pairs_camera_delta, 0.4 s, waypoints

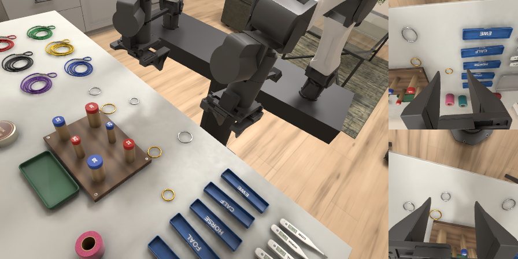R -129 -203 736, -14 65 74, 82 50 -29, 75. L 83 -5 564, -31 75 59, 74 58 -35, 46. Camera 574, 14 -65 -75

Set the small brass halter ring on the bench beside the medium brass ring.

L: position x=-111 y=+86 z=-23 rotation rx=-10.4 ry=-3.6 rz=+10.4 grip=+1
